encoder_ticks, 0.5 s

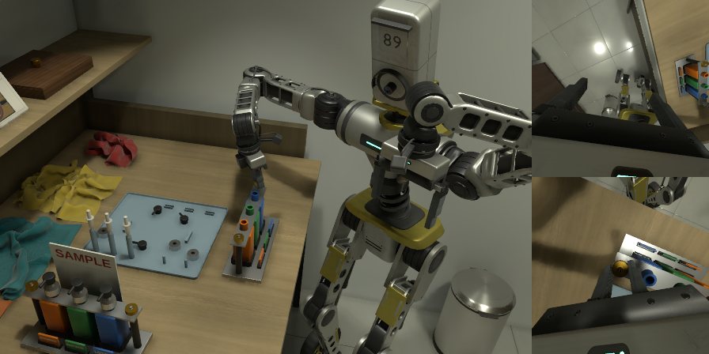R joints 88 89 -91 135 -79 94 -115, 243 -310 159, -23 8 -97, 32 95 0, 27. L joints 154 44 -123 95 -46 103 -137, 370 236 443, 0 0 -100, 0 -100 0, 110. Torso joints 438. Base. Camera 1058 590 977, -57 -61 -55, -74 67 4
3052,3060,1016,3583,1147,3119,742,27,3805,2544,651,3129,1524,3223,493,110,438,0,0,2048

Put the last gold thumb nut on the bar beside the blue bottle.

3034,3058,1004,3581,1126,3098,737,17,3804,2543,651,3129,1524,3223,493,110,438,0,0,2048
